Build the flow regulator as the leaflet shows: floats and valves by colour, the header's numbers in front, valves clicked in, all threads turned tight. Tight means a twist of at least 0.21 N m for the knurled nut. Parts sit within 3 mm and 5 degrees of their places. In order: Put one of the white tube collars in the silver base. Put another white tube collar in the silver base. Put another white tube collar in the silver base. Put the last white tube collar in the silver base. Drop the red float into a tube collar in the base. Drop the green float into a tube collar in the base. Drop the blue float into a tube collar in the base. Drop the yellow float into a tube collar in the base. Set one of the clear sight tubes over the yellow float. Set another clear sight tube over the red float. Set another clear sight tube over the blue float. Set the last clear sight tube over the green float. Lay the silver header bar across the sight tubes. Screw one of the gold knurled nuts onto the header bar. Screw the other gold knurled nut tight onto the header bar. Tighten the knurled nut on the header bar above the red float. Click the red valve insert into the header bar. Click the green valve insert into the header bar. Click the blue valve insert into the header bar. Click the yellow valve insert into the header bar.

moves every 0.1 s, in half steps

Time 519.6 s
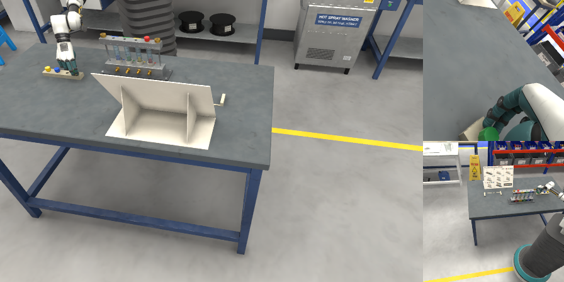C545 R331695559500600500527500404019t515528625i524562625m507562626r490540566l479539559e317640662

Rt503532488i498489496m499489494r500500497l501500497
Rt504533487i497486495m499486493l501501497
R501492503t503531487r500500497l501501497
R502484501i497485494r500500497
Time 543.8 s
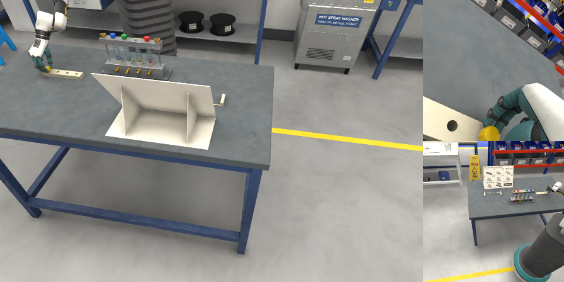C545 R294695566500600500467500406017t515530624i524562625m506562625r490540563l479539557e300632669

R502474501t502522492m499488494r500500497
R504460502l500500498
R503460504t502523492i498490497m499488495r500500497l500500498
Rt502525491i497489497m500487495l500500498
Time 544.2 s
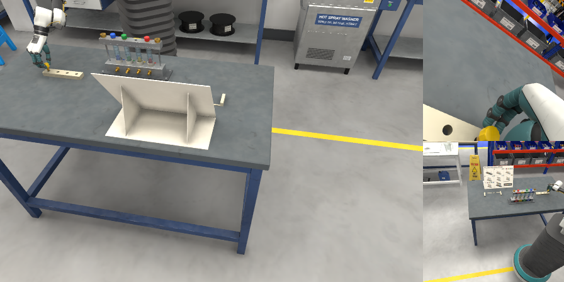C545 R294690566500600500467500406016t515530624i524562625m505562625r490540561l479540555e297628670

R501492503i497488496m500487494r500501497l500501498
Rt502526490m500486494l500501498
Rr500501498
R505494503t502527489i498487495r500501499l500501499
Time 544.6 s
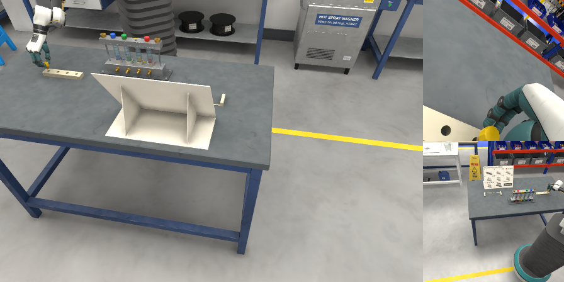C545 R294688566500600500467500406016t515530624i523562625m506562625r490541557l478541552e296627670

R517486502t502528489m499485493
R533474502500496500500r499501499
R561458501499494502500t502529489i498486495r499501499
R586446501499490502500t502529488m500484492
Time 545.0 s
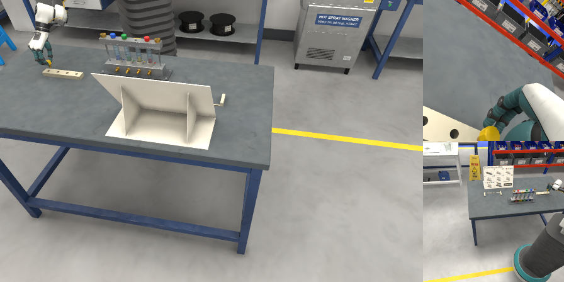C545 R300684566500600500469500405016t515531624i523562625m506562625r490542556l478542551e296626670

R603438499500488500500
R607436497500486500500
R609438493500484500500
R610440491500484500500
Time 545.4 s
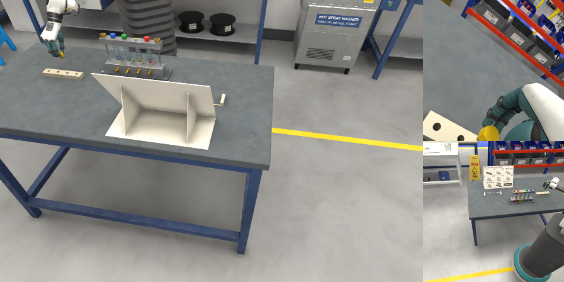C545 R320673565499600499477499403016t515531624i524561625m507562625r490542556l478542551e301631667

R610440490500482500500
R609440489499480502500
R610440490499478502500
R610442490499478502500
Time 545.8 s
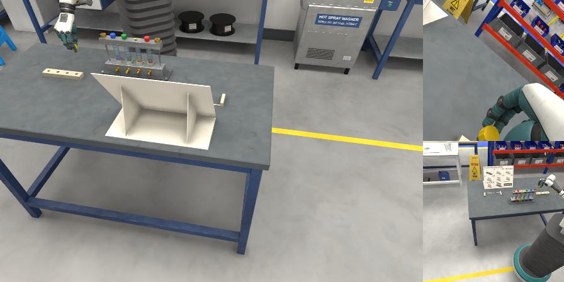C545 R341662562499600499490498400016t515531624i524561625m507562625r490542556l478542551e318639660

R612444491500478500500
R611450492500478500500
R614454496500478500500
R616460500499476502500
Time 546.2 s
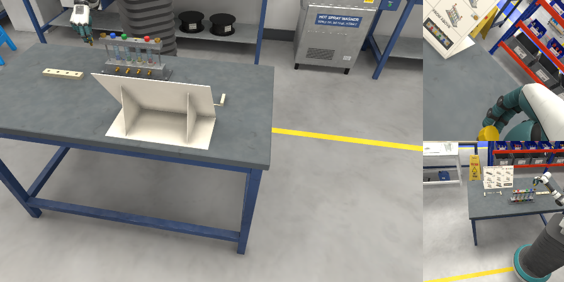C545 R363652560499600498505498400016t515531624i524561625m507562625r490542556l478542551e340642653

R619464508497476501500
R619472515497478501500
R618482526498478499500
R617490532500478500500
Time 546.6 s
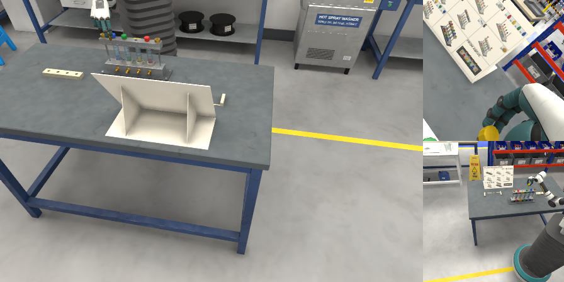C545 R386647562499600497521497402016t515531624i524561625m507562625r490542556l478542551e361642652

R612500541500480500500
R605508546500482500500t504529489
R580510541498486499500
R552510533498490499500
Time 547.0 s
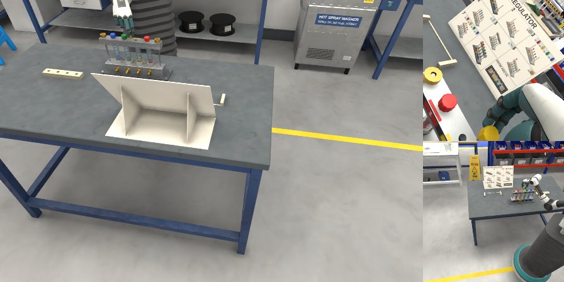C545 R405648569499600497532497405016t515531624i524561625m507561625r490542556l478542551e377643658

R524506518
hold
R501498503
hold
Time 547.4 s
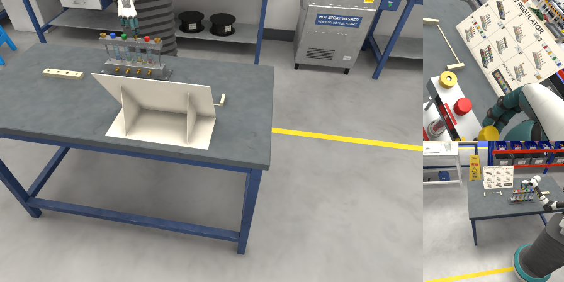C545 R410650572499600496535497406016t515531624i524561625m507561625r490542556l478542551e380644660

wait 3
R500496504
hold
R500496504
hold
hold
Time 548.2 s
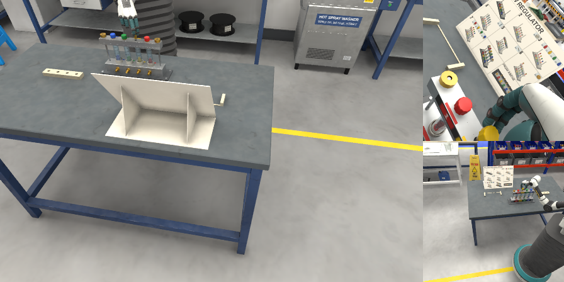C545 R410650572499600496535497406016t515531624i524561625m507561625r490542556l478542551e380644660

R499500502503500499500
R497504501505500496500
R497508501
R499510502
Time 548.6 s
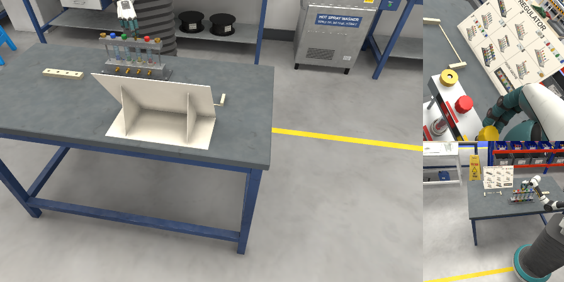C545 R409651572501600499535498406016t515531624i524561625m507561625r490542556l478542551e378644659

R501508503
R501504503
Rm498483491
R501498503
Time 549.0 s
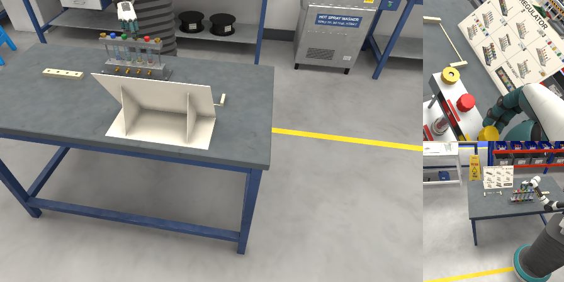C545 R409653572501600499535498406015t515531624i524562625m505561625r490542556l478542551e378645660

hold
hold
hold
hold
hold
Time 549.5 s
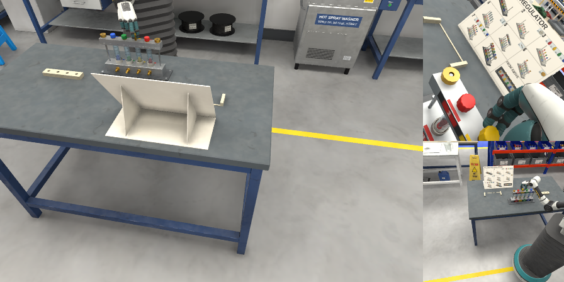C545 R409653572502600499535498406015t516531624i524562625m504560625r490542556l478542551e378645660

R499498502
hold
Rt502529488
hold
hold
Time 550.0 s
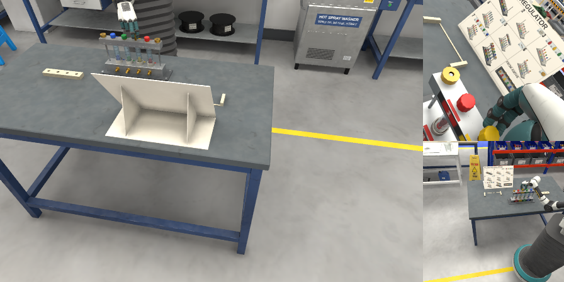C545 R409653572502600499535498406015t516531624i524562625m504560625r490542556l478542551e378645660

R499500502
R499504502t501528488
R499512502
R499518502
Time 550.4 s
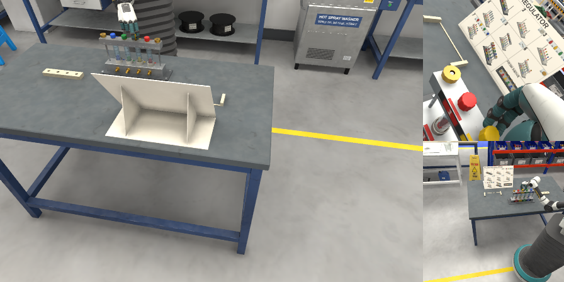C545 R409654572502600499535498406015t516531624i524562625m504560625r490542556l478542551e377645660

R498522504
R498522504
R498530504t500528489
R499536502
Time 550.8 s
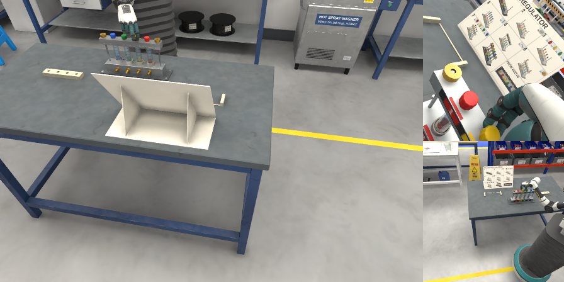C545 R409656572502600497535496406015t515531624i524561625m504559624r490542556l478542551e377646661

R499536502t503530488m502487495
hold
R499526502
R501516503
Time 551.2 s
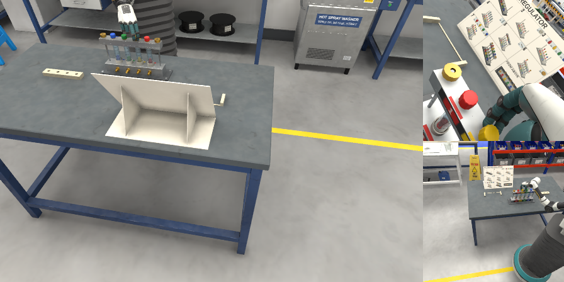C545 R409656572502600497535496406015t517531624i524562625m507560625r490542556l478542551e376646661

R501506503
R501496503
R501492503
R501490503
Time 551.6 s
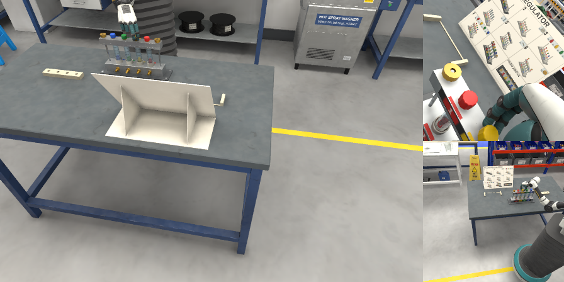C545 R409655572501600499535498406016t517531624i524562625m507560625r490542556l478542551e377646661

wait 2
Rt500515496i498492498m499493497
Rt500499500i500499500m500499500
Rt500498500i500502500m500502500
Rt500496500i500504500m501504500
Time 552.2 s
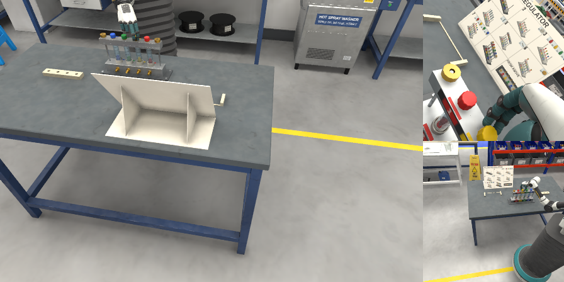C545 R409655572501600498535498406019t517528624i525563626m506562626r490542556l478542551e377646661

Ri500504499m500504499
hold
Rt499499500i500501500m500503500r500500503l501498502
Rt499500500i499500500r500499504l500499503
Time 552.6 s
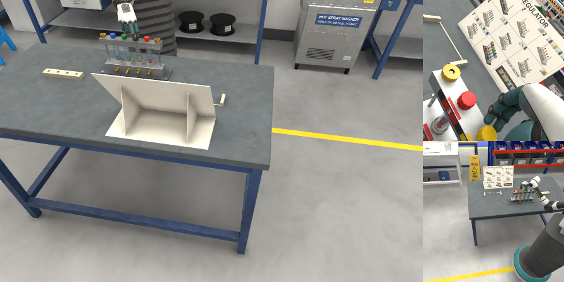C545 R409655572501600498535498406026t517526624i525567625m507566625r490542558l478541552e377645660

R501486503r501497504l501498505
R501466503t499500500i499500500r500499505l500499504
R501440503
R500416504r500500504l500500502
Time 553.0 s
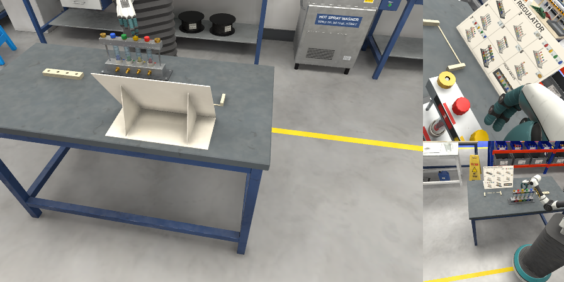C545 R409647572502600498535498406026t516526624i524567625m507567625r490541563l478540557e378644659

R500398504500498500500t499493500i500507500m500507500r500500502
R500392504r500500502l501500502
R501402503
R501426503t500498500r500500501
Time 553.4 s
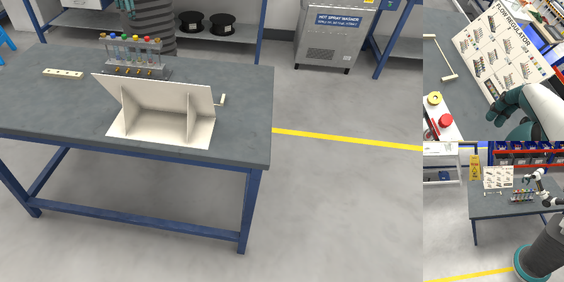C545 R409628572502600498536498407039t515519624i524574625m507574625r490541565l479540559e382635651

R504454502500502500500
hold
R503492504
hold
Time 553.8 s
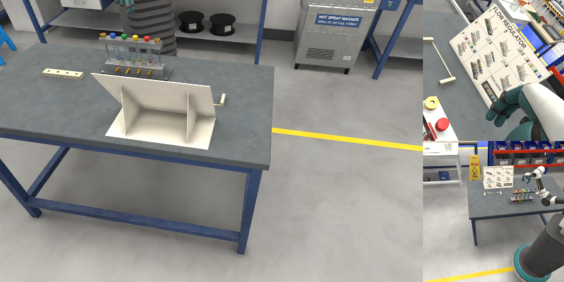C545 R409625572502600499535498406040t515519624i524574625m507574625r490540566l479540559e384632649

hold
hold
hold
hold
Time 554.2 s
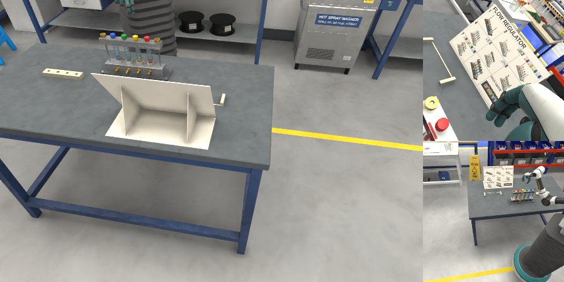C545 R409624572502600498535498406040t515519624i524574625m507574625r490540566l479540559e384632649

hold
hold
hold
hold
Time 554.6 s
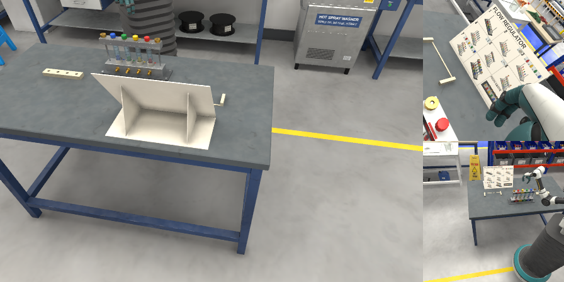C545 R409624572502600498535498406040t515519624i524574625m507574625r490540566l479540559e384632649

done
